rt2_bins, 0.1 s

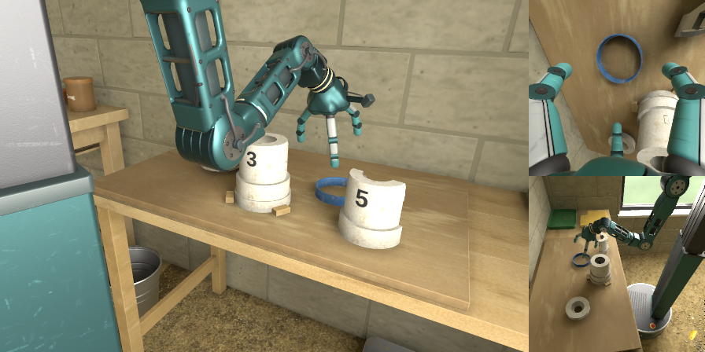R 521 63 167, 31 5 -95, -91 29 -28, 142, tips 0 -79 153, 69 40 153, -69 40 153. Base. Camera -148 -420 412, 63 67 -38, 73 -68 2

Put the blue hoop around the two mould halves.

0 135 125 113 127 136 126 10 128 128 128 128 128 128 128 128 128 128 128 128
